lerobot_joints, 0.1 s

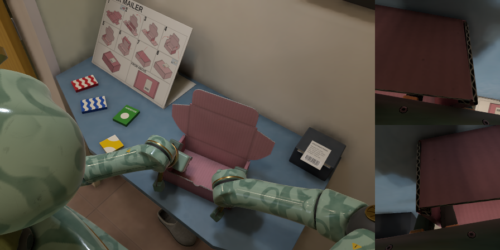R joints 96 26 -123 110 54 -75 121, 517 -110 34, 63 3 -78, -12 99 -7, 10. L joints 34 15 -50 107 39 -115 90, 502 91 21, 59 7 -80, -4 100 5, 30. Torso joints 367. Base. Camera 49 -194 761, 58 34 -74, 53 -85 3
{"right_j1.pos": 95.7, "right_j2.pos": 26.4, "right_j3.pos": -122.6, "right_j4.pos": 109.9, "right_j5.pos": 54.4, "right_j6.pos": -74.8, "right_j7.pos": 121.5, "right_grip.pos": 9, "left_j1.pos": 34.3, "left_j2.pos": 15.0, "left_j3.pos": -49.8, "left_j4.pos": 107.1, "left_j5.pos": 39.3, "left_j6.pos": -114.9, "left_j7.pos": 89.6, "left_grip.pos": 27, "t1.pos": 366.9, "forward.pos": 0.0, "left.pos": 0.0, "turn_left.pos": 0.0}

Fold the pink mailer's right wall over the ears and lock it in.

{"right_j1.pos": 95.2, "right_j2.pos": 25.1, "right_j3.pos": -123.3, "right_j4.pos": 108.3, "right_j5.pos": 55.0, "right_j6.pos": -76.4, "right_j7.pos": 121.5, "right_grip.pos": 9, "left_j1.pos": 34.3, "left_j2.pos": 15.7, "left_j3.pos": -50.8, "left_j4.pos": 106.5, "left_j5.pos": 37.6, "left_j6.pos": -112.5, "left_j7.pos": 89.5, "left_grip.pos": 27, "t1.pos": 366.3, "forward.pos": 0.0, "left.pos": 0.0, "turn_left.pos": 0.0}
